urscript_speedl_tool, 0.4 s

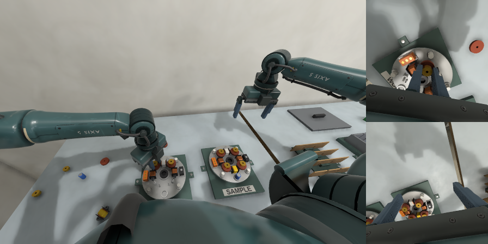R 280 326 397, -1 100 0, 100 1 -1, 110. L -106 426 233, 0 100 0, 55 0 83, 21. Base. Camera 1302, 0 68 74, 100 0 0

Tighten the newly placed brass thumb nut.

speedl(in_tool([0.000, 0.000, 0.000, 0.00, 0.00, 0.00]), a=5) # right
rq_move(0) # right
speedl(in_tool([0.000, 0.000, 0.000, -0.01, -0.02, 2.23]), a=5) # left
rq_move(218) # left
set_base([0.000, 0.000, 0.000])
